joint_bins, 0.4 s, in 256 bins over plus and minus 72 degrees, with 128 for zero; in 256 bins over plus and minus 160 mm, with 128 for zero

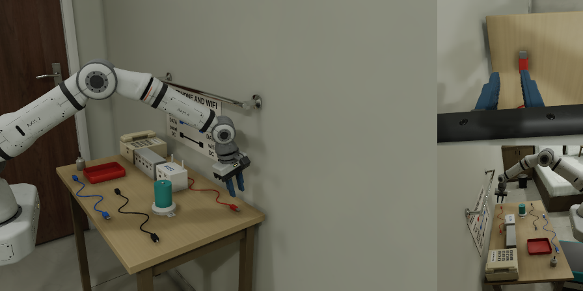R joints 11 51 70 9 45 57, 777 -112 71, 26 7 -96, -92 -27 -27, 28. Torso joints 373. Base. Camera 327 -1073 598, 35 88 -33, 93 -37 1

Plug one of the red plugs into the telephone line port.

125 143 108 116 151 140 64 128 128 128 128
